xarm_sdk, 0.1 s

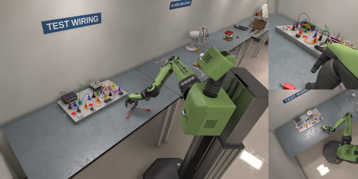R 393 -318 60, 30 16 -94, 85 -50 18, 14, tips 15 26 124, 15 68 125, 6 43 74, -10 40 66. Base. Camera 490 638 957, -10 -79 -61, -99 6 9
arm.set_servo_cartesian([393.2, -317.9, 60.0, 169.0, -16.3, 62.8])
arm.set_gripper_position(125)
arm.move_thumb(14.9, 26.3, 124.1)
arm.move_index(15.3, 67.8, 125.3)
arm.move_middle(6.2, 43.1, 73.9)
arm.move_ring(-9.8, 40.4, 65.9)
base.move(0.0, 0.0, 0.0)

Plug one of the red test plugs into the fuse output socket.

arm.set_servo_cartesian([395.5, -304.2, 50.6, 173.1, -25.5, 58.8])
arm.set_gripper_position(120)
arm.move_thumb(15.1, 26.4, 124.1)
arm.move_index(15.1, 67.5, 125.3)
arm.move_middle(6.6, 43.6, 73.5)
arm.move_ring(-9.9, 40.5, 66.1)
base.move(-0.2, 0.0, 0.0)
